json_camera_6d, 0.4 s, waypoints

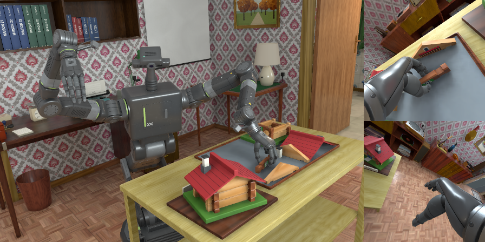R -368 -93 1145, 7 95 31, 38 26 -89, 96, tips 15 -12 123, 21 106 124, 4 106 125, -13 107 122, -28 104 102. L 362 179 1377, 7 95 31, -80 -13 59, 31, tips 15 -24 124, 24 -70 126, 7 -69 125, -10 -40 66, -22 -39 59. Base. Camera 1445, -7 -95 -31
{"right": {"position": [-0.368, -0.093, 1.145], "rotation": [0.923, -0.177, 0.341, 0.379, 0.263, -0.887], "gripper": 0.096, "thumb": [0.015, -0.012, 0.123], "index": [0.021, 0.106, 0.124], "middle": [0.004, 0.106, 0.125], "ring": [-0.013, 0.107, 0.122], "little": [-0.028, 0.104, 0.102]}, "left": {"position": [0.362, 0.179, 1.377], "rotation": [-0.599, 0.287, -0.747, -0.797, -0.133, 0.589], "gripper": 0.031, "thumb": [0.015, -0.024, 0.124], "index": [0.024, -0.070, 0.126], "middle": [0.007, -0.069, 0.125], "ring": [-0.010, -0.040, 0.066], "little": [-0.022, -0.039, 0.059]}, "base": [0.000, 0.000, 0.000]}

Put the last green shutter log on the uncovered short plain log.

{"right": {"position": [-0.368, -0.093, 1.145], "rotation": [0.923, -0.177, 0.341, 0.379, 0.263, -0.887], "gripper": 0.096, "thumb": [0.015, -0.012, 0.123], "index": [0.021, 0.106, 0.124], "middle": [0.004, 0.106, 0.125], "ring": [-0.013, 0.107, 0.122], "little": [-0.028, 0.104, 0.102]}, "left": {"position": [0.362, 0.178, 1.377], "rotation": [-0.600, 0.286, -0.747, -0.797, -0.132, 0.589], "gripper": 0.019, "thumb": [0.015, -0.029, 0.124], "index": [0.024, -0.063, 0.125], "middle": [0.007, -0.063, 0.125], "ring": [-0.010, -0.040, 0.066], "little": [-0.022, -0.039, 0.059]}, "base": [0.000, 0.000, 0.000]}
